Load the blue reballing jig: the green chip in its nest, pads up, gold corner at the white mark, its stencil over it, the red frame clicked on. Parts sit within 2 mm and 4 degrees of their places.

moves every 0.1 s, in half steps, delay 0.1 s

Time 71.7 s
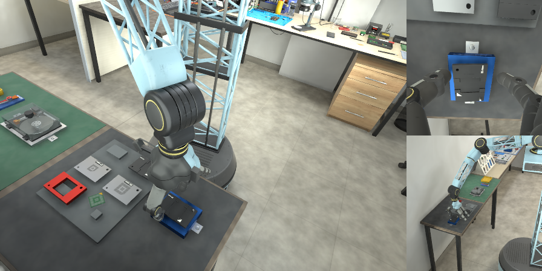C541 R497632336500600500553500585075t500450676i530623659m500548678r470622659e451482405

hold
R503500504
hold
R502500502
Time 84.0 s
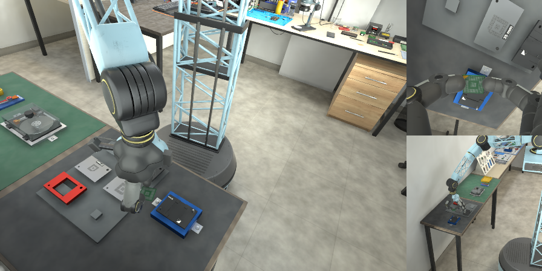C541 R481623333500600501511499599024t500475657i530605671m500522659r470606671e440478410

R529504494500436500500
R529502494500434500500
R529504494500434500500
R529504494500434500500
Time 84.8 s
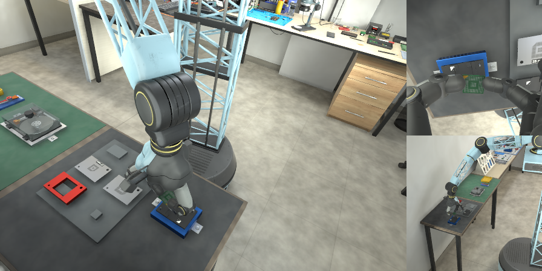C541 R495626330500600501423499564024t500475657i530605671m500522659r470606671e449483406

R523518495500476500500
R518522497498488500500
R510522501
R504520501
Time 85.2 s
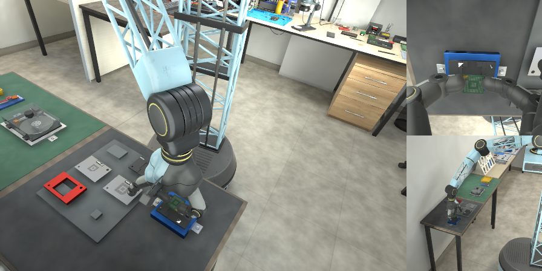C541 R499631330499600500416499554024t500475657i530605671m500522659r470606671e453487405

R502514498500500500500
R500510498
R500506500
hold
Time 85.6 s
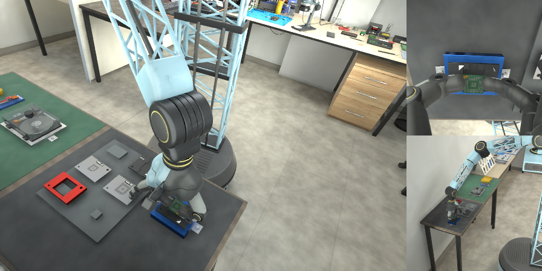C541 R499633329499600500415499553024t500475657i530605671m500522659r470606671e455489405

hold
hold
R500500500504498499500
R502502500506496497500
R502504500
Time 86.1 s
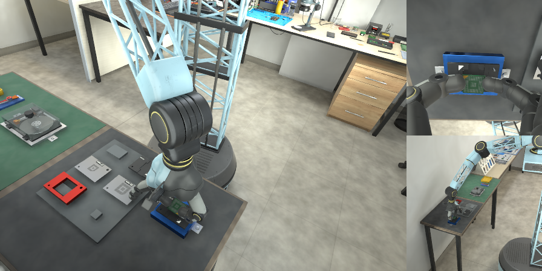C541 R499633329500600502415499553024t500475657i530605671m500522659r470606671e455490405

R502504498
R500506498
R500508500
R500508500
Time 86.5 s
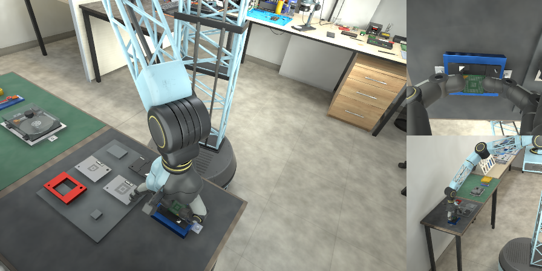C541 R499635329500600503415499552024t500475657i530605671m500522659r470606671e456492405

R500508500
R502510502
R502510502
R500510500
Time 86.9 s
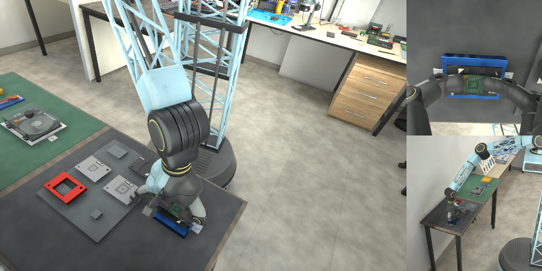C541 R499637329501600503415499552024t500475657i530605671m500522659r470606671e457493405

R498506498
R498506500
hold
hold
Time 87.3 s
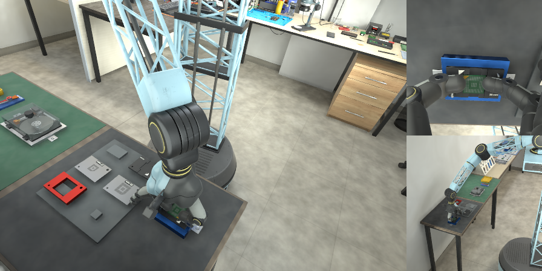C541 R499638329501600502415499552024t500475657i530605671m500522659r470606671e457494406

Rt500501500m500498500
R500504500t500501500m500500501
Rt500499500m500501500
hold
R498502500t500498500m500502500
R498500500t500497500
R498496500t500493501i500501499m500507501r500501499
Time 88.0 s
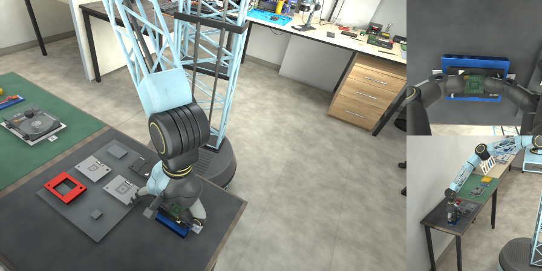C541 R499638329501600503415499552025t500475656i530605671m500523659r470606671e458494405

R500492502t500488503i500510494m500512501r500510494
R500484500t500487505i500513491m500513504r500513491
R500478500t500489507i500513491m500511507r500514490
R500474500t500494505i500510492m500506506r500510492
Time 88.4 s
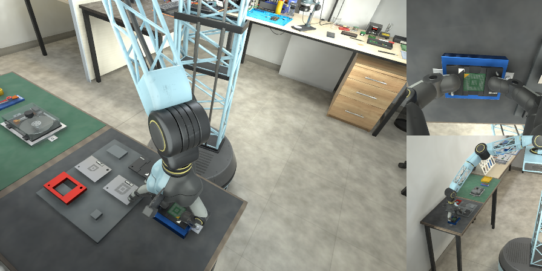C541 R499635329500600502415499552048t500464660i530615665m500535662r470615664e456491405

R500472500i500507494
R498480500i500505496r500504497
Rt500500501
hold
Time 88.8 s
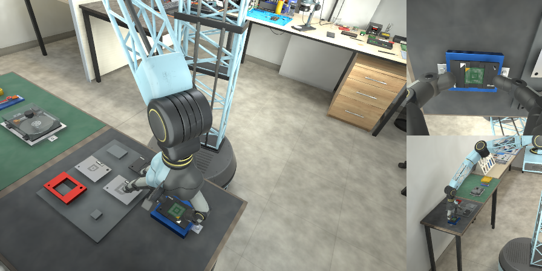C541 R499631329500600502415499552057t500459664i530624657m500539666r470624657e454488405

hold
R500492500r500501499
R498484500500502500500
R489472506500510500500
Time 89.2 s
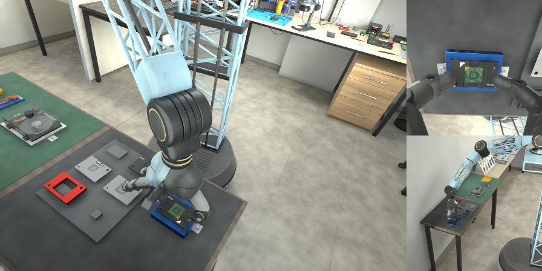C541 R499630329500600503415499552057t500459664i530624657m500539666r470623658e454487405

R477466511500520500500
R462470516500536500500
R453480523500552500500r500502498
R451488525500562500500
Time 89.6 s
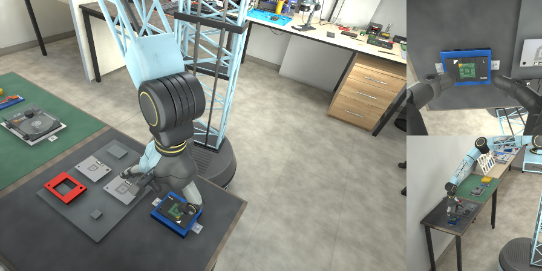C541 R493624332501600502428499569057t500459664i530624657m500539666r470623658e445480408

R449492525500566502500e455486525
R447496524500568502500e459488524
R449498525500568500500
R449502525500568500500
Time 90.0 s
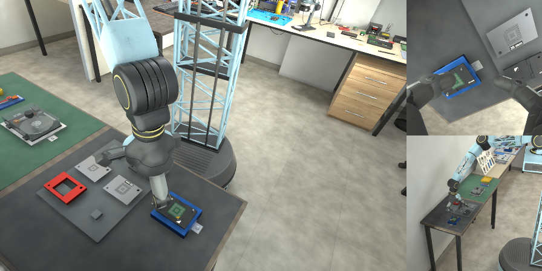C541 R482622337501600501470499595056t500460664i530624657m500539666r470623659e436477413

R447504526500568502500
R449506523500566502500
R451512523500564502500
R455522523500556502500
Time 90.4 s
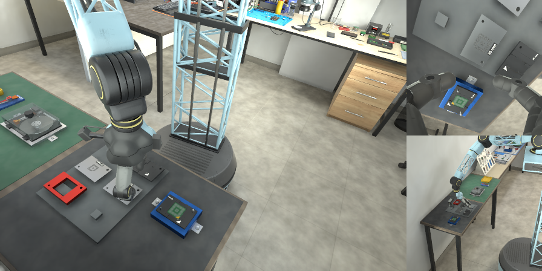C541 R471623343501600500521500598056t500460664i530624657m500539666r470623659e430475417

R462528518500546500500
R475530512500534500500
R487530508500522502500
R496522503500510502500
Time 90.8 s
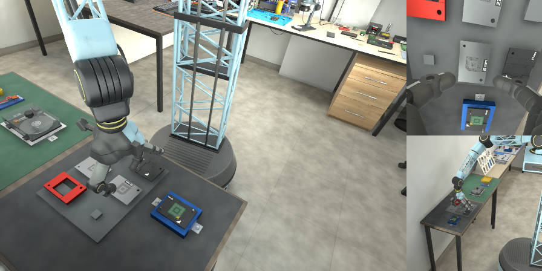C541 R464629346501600500551500586056t500460664i530624657m500539666r470623659e428478419

R500514500
R500506500
hold
hold
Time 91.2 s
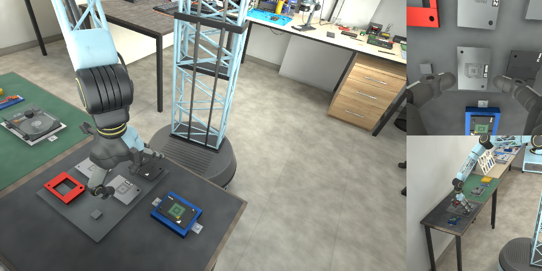C541 R463632347500600500553500585056t500460664i530624657m500539666r470623659e429480419

hold
R500502498
R500506498
R500514500
R500518500
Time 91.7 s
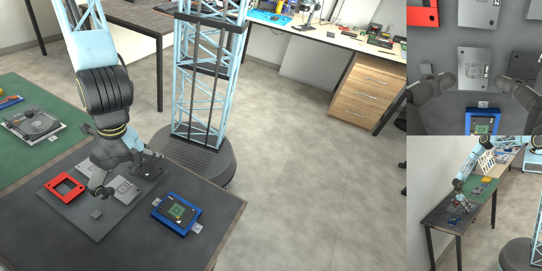C541 R463633346500600500553500585056t500460664i530624657m500539666r470623659e430481419

R498522500
R498522500
R500520500
R500514500
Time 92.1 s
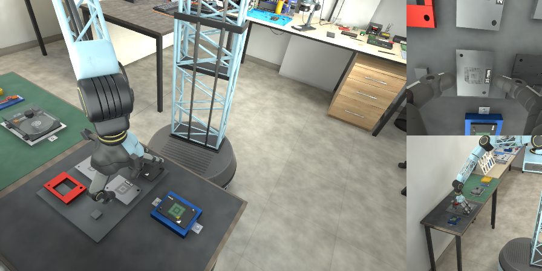C541 R463638346500600500553500585056t500460664i530624657m500539666r470623659e431485419

R500510500
Rr500502498
R500502500r500502498
Rt500499501
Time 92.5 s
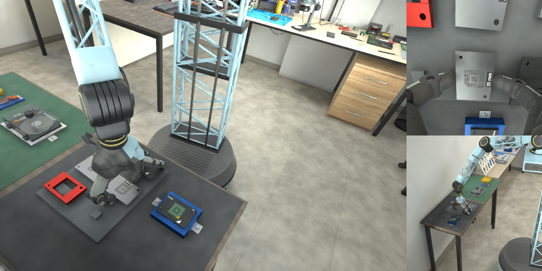C541 R463640346500600500553500585056t500460664i530624657m500539666r470623659e432486419

Rr500503497
hold
Rt500501498m500498498
Rt500505494m500494494r500502498
Rt500508494m500491494
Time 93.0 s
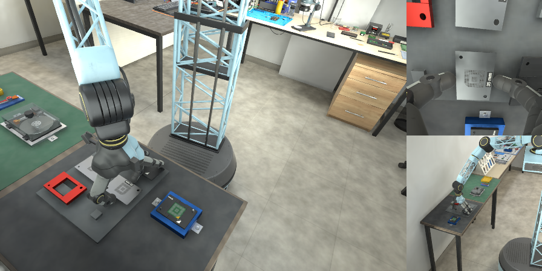C541 R463640346500600500553500585055t500460664i530624657m500538665r470623658e432487419

Rt500505498m500499500
Rt500499503i500497503m500498502r500499500
Rt500498504i500493506m500498502r500495504
Ri500493506r500493506
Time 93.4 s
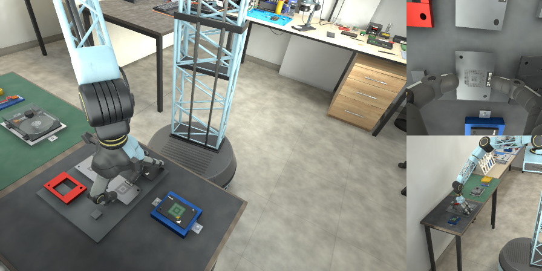C541 R463639346500600500553500585047t500464660i530624658m500534663r470621660e432486419

Rt500501500i500492506m500496498r500493505
R498504500500502500500t500502498i500492506r500493505
Ri500492506r500493505
Ri500492506m500497498r500492506
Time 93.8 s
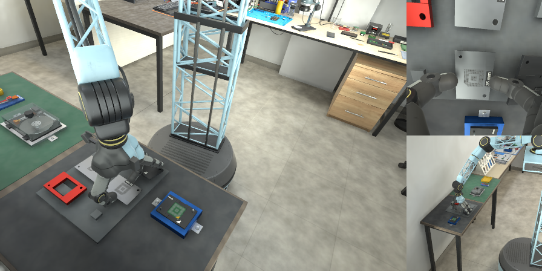C541 R463639346501600501553498585046t500463661i530617663m500532662r470617663e431487419

R500502498i500492506
Rt500505497m500495497r500492506
Ri500492506
R498502498t500505497i500493505
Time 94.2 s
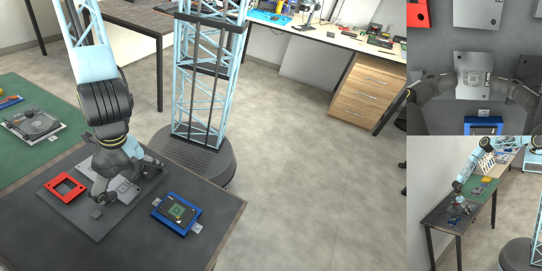C541 R463639347501600502553497585045t500464660i530615665m500532661r470615665e431487419

R497500496i500495503r500494504
R497500496
R497500496
R498500498i500492505r500494504
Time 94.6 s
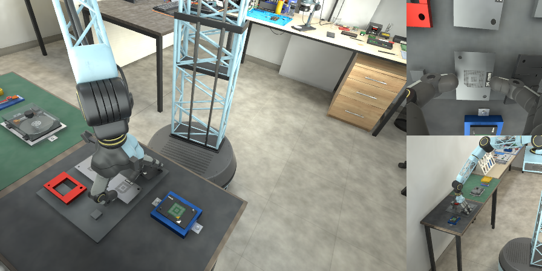C541 R463638346501600502553498585045t500464659i530614666m500533661r470614666e431486419

R498496498
R498494500i500492505r500493504
R498488500i500492505
R500482498i500493504r500495503
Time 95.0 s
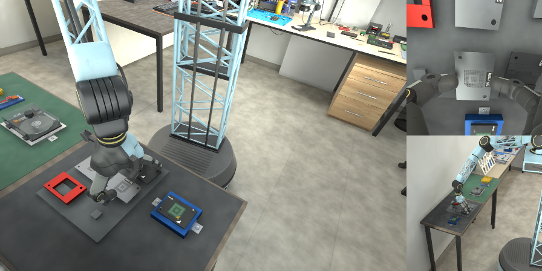C541 R463637347501600502553498585045t500464659i530609669m500533661r470608669e430484419

R500476498i500494503r500494503
R500476500
R500486500i500497501r500496502
hold
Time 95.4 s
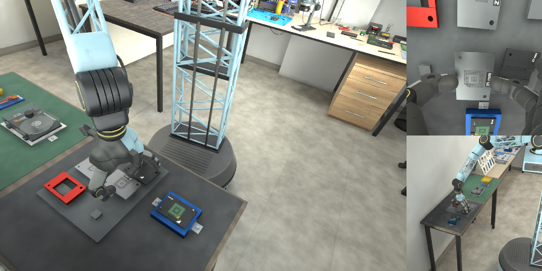C541 R463633346500600500553499585045t500464659i530601673m500533661r470602673e429480419

hold
R502486500
R508472497
R529462488
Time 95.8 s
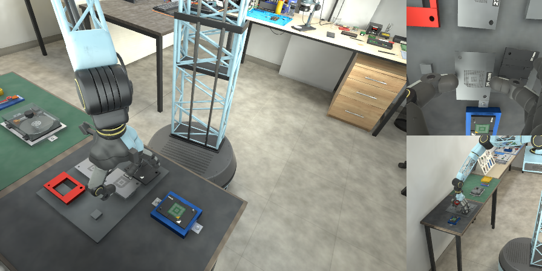C541 R463631346500600500553499585045t500464659i530600673m500533661r470601673e428478419

R553464478
R574472469502500500500
R584484466
R588496465
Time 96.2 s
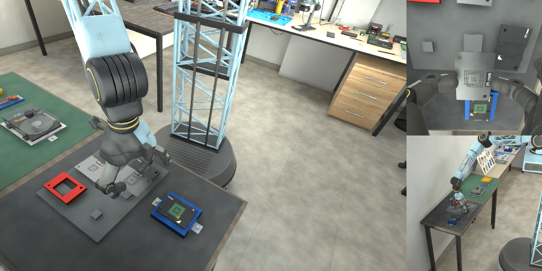C541 R476624341501600501553499585045t500464659i530600673m500533661r470601673e436475412

R588504465
R584514468
R577524471
R556534480500498498500
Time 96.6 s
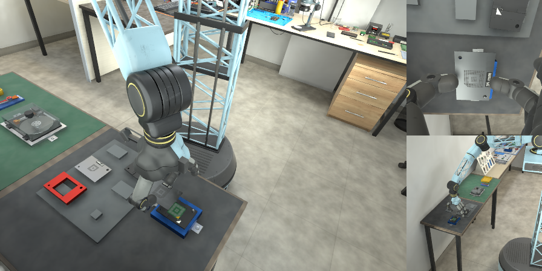C541 R492625334501600501553499585045t500464659i530600673m500533661r470601673e447478406

R533538487
R513534494500500500500
R502522498
hold
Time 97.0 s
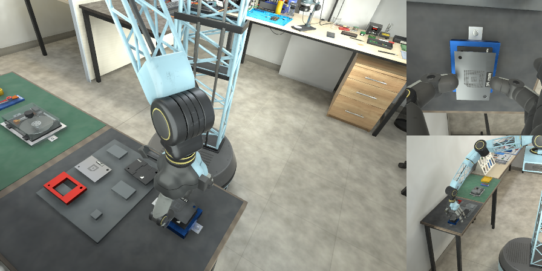C541 R501633331501600502553498585045t500464659i530600673m500533661r470601673e456488404

hold
hold
R500500500
hold
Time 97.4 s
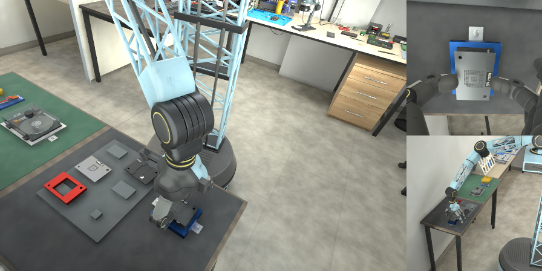C541 R501634331501600502553498585045t500464659i530600673m500533661r470601673e456488404

R500502502
R498504502
R498506502
hold
hold
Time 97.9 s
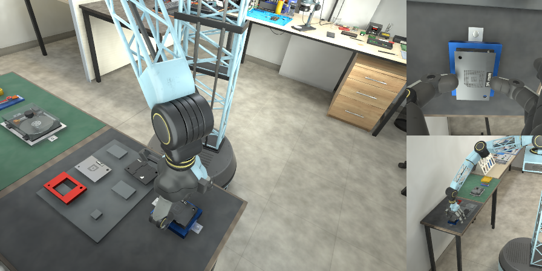C541 R501635331501600502553498585045t500464659i530600673m500533661r470601673e456488404

hold
R500502500
R500504500
R500506500
R500504500
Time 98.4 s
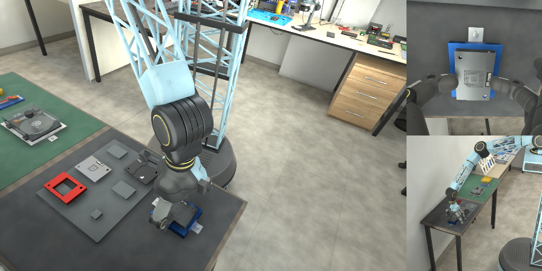C541 R501636331501600502553498585046t500464659i530600673m500533661r470601673e457489404

R500504502
R500506500
R500508500
R500506500
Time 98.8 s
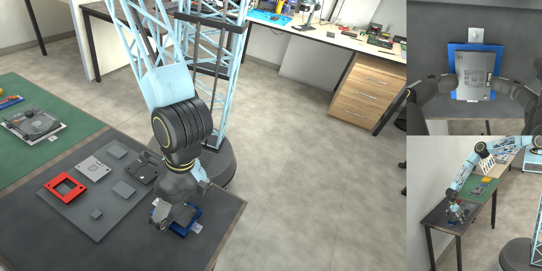C541 R501637331501600502553498585046t500465658i530600673m500533661r470601673e457490404

R500504500
R500504500
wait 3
Rt500502501i500503499m500496500r500502499
Rt500492511i500511494m500507509r500511493
Rt500479517i500519488m500516514r500519488
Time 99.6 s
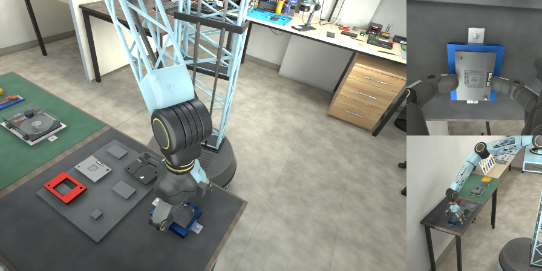C541 R501637331501600502553498585046t500465658i530602673m500534661r470602673e457490404

Rt500475516i500519487m500521515r500519487
R500508502t500474511i500514490m500524511r500514489
Rt500474506i500508493m500522507
R498520498504500497500t500475504m500508502
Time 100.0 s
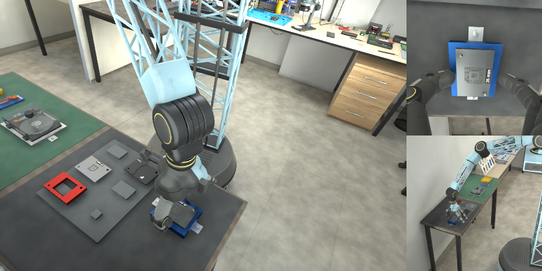C541 R501635331500600500553500585078t500456672i530622659m500558678r470622659e457488404

R496522499t500476501m500499499
R500494500t500497499i500501499
R498466502t500503500
R486442504502492502500t500505501
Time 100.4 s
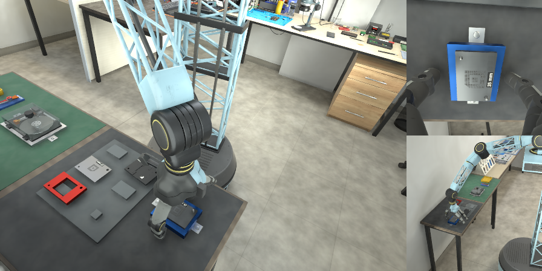C541 R501636331501600502553498585103t500434675i530624657m500560678r470624657e456488404

R470428504503480504500
R445428508503462508500
R419444516506446511500
R404466518506438513500
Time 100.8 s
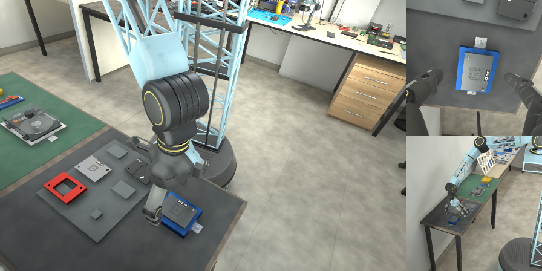C541 R492622333496600503534499594099t500438676i530625657m500560678r470624657e447475405

R397484517504434514500
R396496521500432516500e457474522
R398498521498432516500
R396502523496434515500
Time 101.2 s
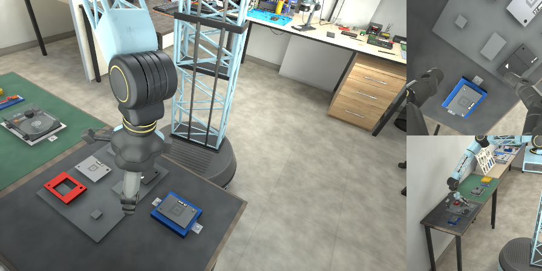C541 R469618337484599499484499599099t500438676i530625657m500560678r470624657e438468410

R396500521494434513500
R396502523494434513500
R394504523492436513500
R398512523491444509500
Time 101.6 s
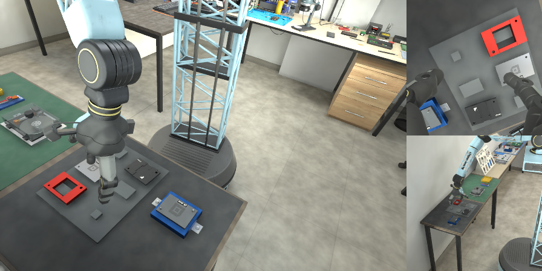C541 R447619341478596485438498578099t500438676i530625657m500560678r470624657e428461417

R408520519493454507500
R431534514495468505500
R457542508494480503500
R480536505496490501500e488532516
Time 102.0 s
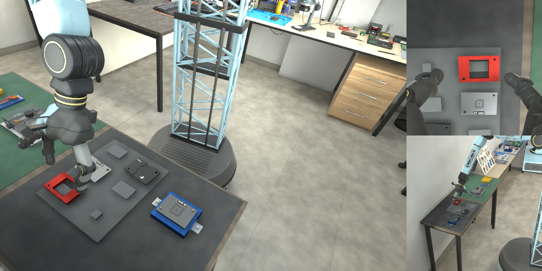C541 R429625345480594473417498555099t500438676i530625657m500560678r470624657e421463423

R492524501e495524509
R500512500e500512502
Re500506500
hold
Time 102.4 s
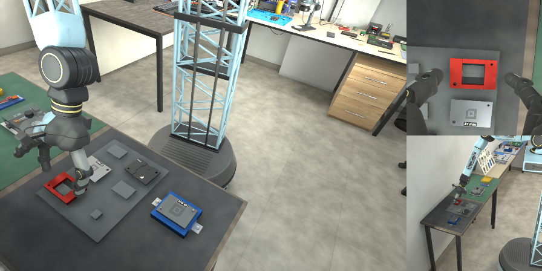C541 R427629345481594472415499553099t500438676i530625657m500560678r470624657e421467424

hold
R498502500
R500508500
R500514500
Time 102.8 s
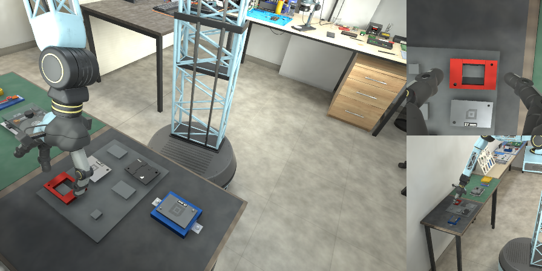C541 R427629345481594472415499553099t500438676i530625657m500560678r470624657e421467424

R500518500
R500520500
R502522500
R500518500
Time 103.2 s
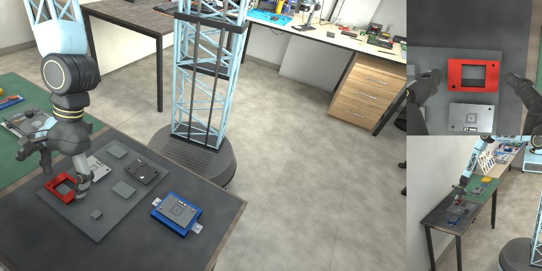C541 R427634345481594472415499553099t500438676i530625657m500560678r470624657e422471423

R500514500
R500508500
R502506500
R500502500
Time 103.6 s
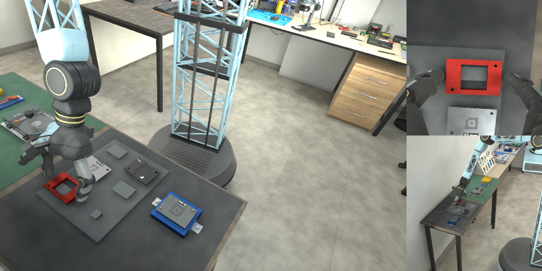C541 R427636345481594472415499553099t500438676i530625657m500560678r470624657e423473423

hold
hold
hold
Rt500501500m500496500
Rt500505500m500493500
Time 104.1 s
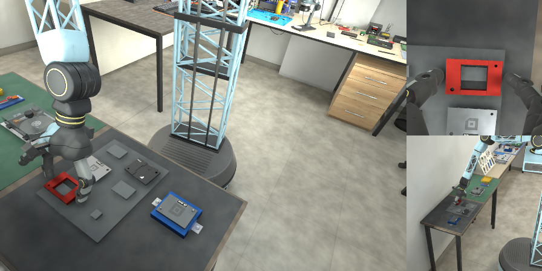C541 R427636345481594472415499553099t500438676i530625657m500559678r470624657e423474423

Rt500508500m500495500
Rt500510500m500495500
Rt500502500m500495500
Rt500498500i500499501r500499501
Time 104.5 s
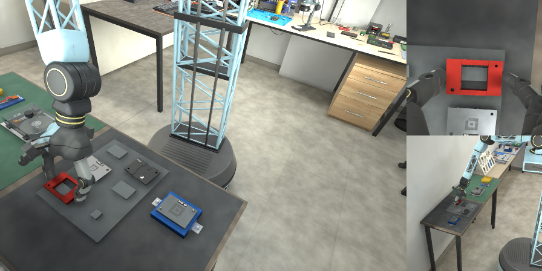C541 R427636345481594472415499553089t500443676i530625657m500555678r470624657e423474423

Rt500500501i500495504m500490500r500495504
Rt500502500i500493506m500492500r500493506
Rt500506500i500492506m500492500r500492506
Ri500492506r500492506
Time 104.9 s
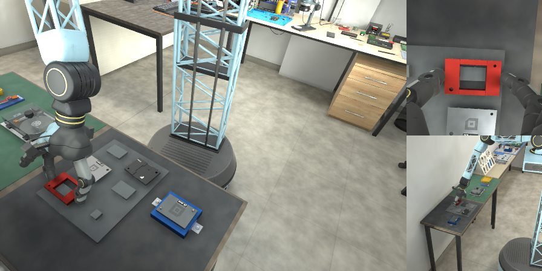C541 R427636345481594472415499553088t500441676i530618662m500552678r470618662e422473423

R500498500i500492506r500492506
R500494500i500492505m500492500r500492505
R500488500i500492505r500492505
R500482500i500492505r500492505
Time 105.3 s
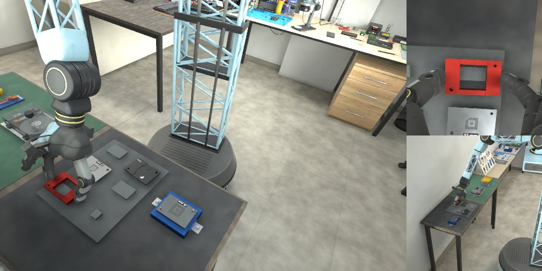C541 R427635345481594472415499553088t500442676i530609668m500553678r470608669e422472423

R500478502
R500472502i500494503r500494504
R500470500
R500474500
